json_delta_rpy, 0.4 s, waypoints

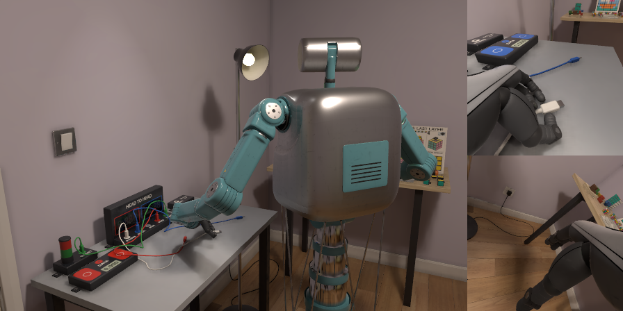R 367 -360 -12, 0 0 -100, 100 0 0, 96, tips 15 -12 123, 21 106 124, 4 106 125. L 283 348 -2, -13 -63 -77, -98 21 0, 13, tips 18 -27 106, 17 -67 108, 7 -43 74. Base. Camera -1035 806 657, 90 -37 -23, -38 -92 -1

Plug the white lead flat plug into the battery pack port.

{"right": {"position": {"x": 0.0, "y": 0.1, "z": -0.5}, "thumb": {"thumb_x": -0.1, "thumb_y": 0.0, "thumb_z": 0.0}}, "left": {"position": {"x": 0.0, "y": 0.0, "z": 3.0}, "rotation": {"roll": 0.0, "pitch": 0.1, "yaw": 0.0}, "grip": 0.05, "thumb": {"thumb_x": 0.0, "thumb_y": -5.0, "thumb_z": 0.0}, "index": {"index_x": 1.3, "index_y": 7.4, "index_z": 0.1}, "middle": {"middle_x": 0.0, "middle_y": 0.0, "middle_z": 0.2}}, "base": {"forward": -0.4, "left": 0.6, "turn_left": 0.0}}
